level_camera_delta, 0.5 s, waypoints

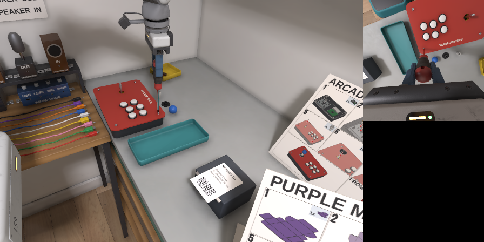R -57 330 649, 0 100 0, -31 0 95, 31. Base. Camera 554, 4 63 77, 100 -6 0

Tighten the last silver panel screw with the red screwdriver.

R498501501500633501491 B500500500
